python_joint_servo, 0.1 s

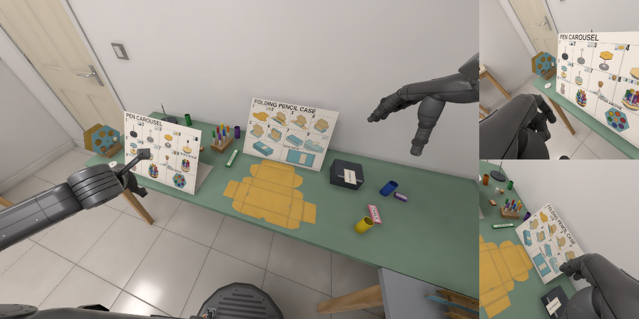R joints 89 70 -52 117 87 -91 30, 400 -305 460, 0 0 -100, 97 26 0, 96, tips 15 -12 123, 21 106 124, 4 106 125, -13 107 122, -28 104 102. L joints 11 72 -21 139 28 -94 104, 366 352 235, 25 -10 -96, -62 -78 -9, 32, tips 15 -14 108, 16 -79 109, 6 -44 74, -10 -41 66, -21 -39 60. Torso joints 396. Base. Head 5 46. Camera 66 2 690, 69 6 -72, 9 -100 0
right.servo_j([1.545, 1.226, -0.903, 2.036, 1.518, -1.596, 0.523])
right.gripper.move(0.096)
right.move_thumb(0.015, -0.012, 0.123)
right.move_index(0.021, 0.106, 0.124)
right.move_middle(0.004, 0.106, 0.125)
right.move_ring(-0.013, 0.107, 0.122)
right.move_little(-0.028, 0.104, 0.102)
left.servo_j([0.191, 1.257, -0.362, 2.433, 0.484, -1.633, 1.823])
left.gripper.move(0.032)
left.move_thumb(0.015, -0.014, 0.108)
left.move_index(0.016, -0.079, 0.109)
left.move_middle(0.006, -0.044, 0.074)
left.move_ring(-0.010, -0.041, 0.066)
left.move_little(-0.021, -0.039, 0.060)
torso.move(0.396)
base.move(0.000, 0.000, 0.000)
head.move(0.088, 0.803)

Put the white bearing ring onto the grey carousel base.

right.servo_j([1.548, 1.215, -0.906, 2.034, 1.512, -1.602, 0.528])
left.servo_j([0.186, 1.263, -0.358, 2.425, 0.488, -1.620, 1.823])
left.move_middle(0.006, -0.043, 0.074)
base.move(0.017, 0.022, 0.004)
head.move(0.088, 0.802)
